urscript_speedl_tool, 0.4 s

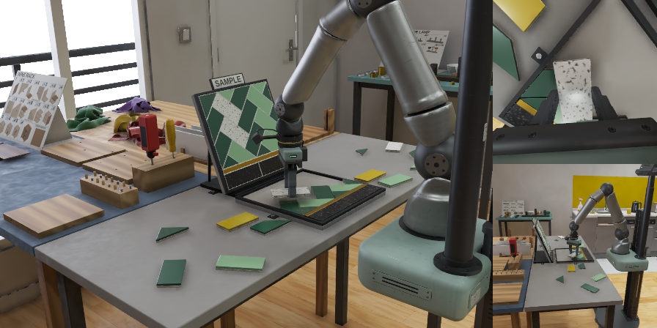R 102 523 1387, 0 100 -1, -9 1 100, 50. Base. Camera 581, -1 31 95, 100 3 0

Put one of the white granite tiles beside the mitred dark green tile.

speedl(in_tool([-0.037, 0.060, 0.018, 0.00, 0.01, 0.11]), a=5)
rq_move(162)
set_base([0.000, 0.000, 0.000])
